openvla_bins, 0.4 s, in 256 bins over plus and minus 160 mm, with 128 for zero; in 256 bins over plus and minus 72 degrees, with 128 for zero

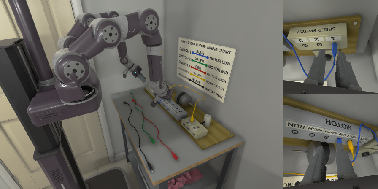R 155 30 920, 38 39 84, -85 -21 48, 22. L 18 -117 1202, 64 62 45, -7 -54 84, 22. Base. Camera 610, -6 -87 -49

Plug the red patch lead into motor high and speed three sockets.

121 152 58 92 114 130 164 98 130 99 139 126 166 164 128 128 128
